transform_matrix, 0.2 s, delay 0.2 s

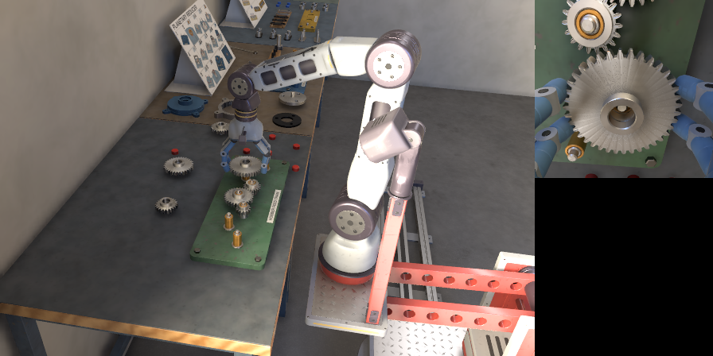R 640 -79 65, 0 0 -100, 99 12 0, 85, tips 18 -52 147, 18 49 147, -18 49 147, -18 -52 147. Base. Camera 403 1109 826, 12 -82 -55, -99 -17 3
matrix: -0.117 0.993 -0.005 0.640 0.993 0.117 0.002 -0.079 0.003 -0.005 -1.000 0.065; gripper: 0.085; thumb: 0.018 -0.052 0.147; index: 0.018 0.049 0.147; middle: -0.018 0.049 0.147; ring: -0.018 -0.052 0.147
base: 0.000 0.000 0.000

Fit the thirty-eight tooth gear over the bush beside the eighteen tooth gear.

matrix: -0.117 0.993 -0.005 0.640 0.993 0.117 0.002 -0.079 0.003 -0.004 -1.000 0.054; gripper: 0.070; thumb: 0.018 -0.023 0.144; index: 0.018 0.004 0.137; middle: -0.018 0.003 0.137; ring: -0.018 -0.002 0.136
